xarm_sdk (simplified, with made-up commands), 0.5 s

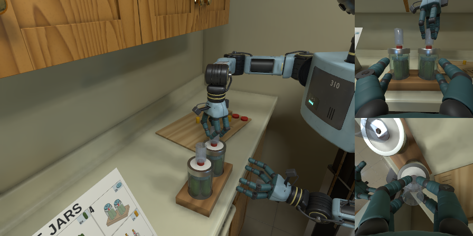R 452 -46 203, -1 0 -100, 49 -87 0, 6, tips 20 -10 129, 19 12 129, -19 13 130, -19 -15 131. L 360 77 115, 86 -48 17, -49 -87 0, 96, tips 19 57 131, 19 -56 131, -19 -56 131, -19 56 131. Base. Camera 576 637 622, 1 -89 -46, -100 0 -3
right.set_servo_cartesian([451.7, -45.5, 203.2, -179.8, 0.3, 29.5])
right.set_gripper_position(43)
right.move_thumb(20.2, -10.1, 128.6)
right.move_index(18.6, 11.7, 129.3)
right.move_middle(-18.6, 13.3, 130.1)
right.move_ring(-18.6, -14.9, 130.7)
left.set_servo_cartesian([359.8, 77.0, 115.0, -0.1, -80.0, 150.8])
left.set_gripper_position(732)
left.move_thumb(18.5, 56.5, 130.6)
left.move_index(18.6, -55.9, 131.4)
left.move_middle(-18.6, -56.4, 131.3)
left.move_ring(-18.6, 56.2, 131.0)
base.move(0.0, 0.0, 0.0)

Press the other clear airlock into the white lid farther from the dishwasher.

right.set_servo_cartesian([451.2, -45.5, 203.5, -180.1, 0.6, 29.5])
right.set_gripper_position(315)
right.move_thumb(19.1, -28.4, 131.0)
right.move_index(18.6, 30.0, 131.5)
right.move_middle(-18.6, 28.8, 130.9)
right.move_ring(-18.6, -28.4, 131.0)
left.set_servo_cartesian([359.7, 77.0, 115.0, -0.3, -80.0, 151.0])
left.move_thumb(18.5, 57.3, 130.5)
left.move_middle(-18.6, -56.9, 131.1)
left.move_ring(-18.6, 56.5, 130.8)
base.move(-0.1, 0.1, 0.0)
